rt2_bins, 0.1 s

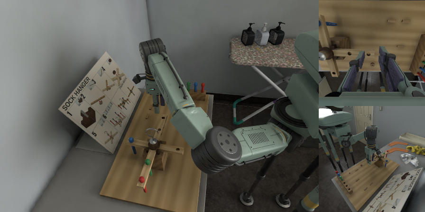R 675 -130 191, 1 1 -100, -20 -98 -1, 36. Base. Camera 600 451 757, 9 -71 -70, -100 -4 -9

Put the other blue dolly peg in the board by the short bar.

0 117 113 127 128 128 128 178 128 128 128
